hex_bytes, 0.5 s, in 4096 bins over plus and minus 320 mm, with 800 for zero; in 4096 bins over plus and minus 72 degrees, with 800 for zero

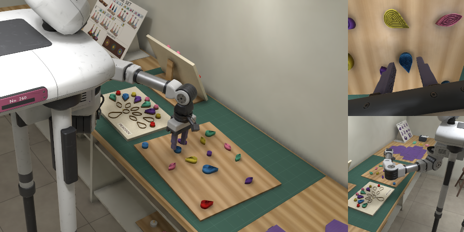R 131 996 1313, 0 100 1, -71 0 -71, 42. Base. Camera 1843, 6 55 83, 99 -11 0

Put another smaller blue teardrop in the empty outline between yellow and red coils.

8018018567F880B800C82800800800
